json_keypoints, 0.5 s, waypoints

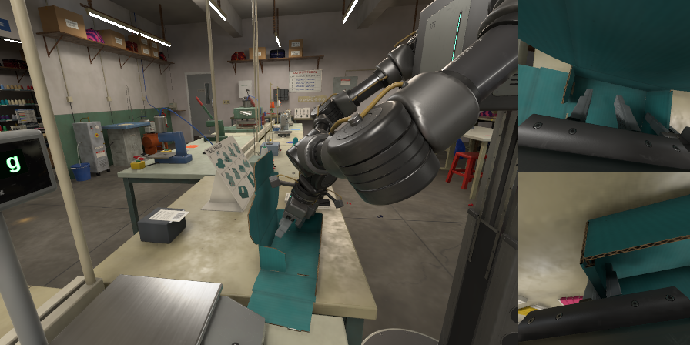R 462 -51 34, 38 -2 -93, 5 100 0, 9. L 503 113 102, 46 -16 -87, -8 -99 14, 40. Base. Camera 418 744 454, 22 -93 -28, -98 -22 -3
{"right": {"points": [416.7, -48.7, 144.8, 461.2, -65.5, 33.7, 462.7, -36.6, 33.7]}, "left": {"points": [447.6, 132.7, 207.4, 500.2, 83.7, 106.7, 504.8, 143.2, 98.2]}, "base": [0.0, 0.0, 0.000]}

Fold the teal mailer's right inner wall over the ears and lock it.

{"right": {"points": [417.2, -49.5, 141.0, 461.4, -61.4, 29.6, 462.3, -41.5, 29.6]}, "left": {"points": [446.7, 131.4, 206.2, 499.1, 82.3, 105.5, 503.8, 141.8, 97.0]}}
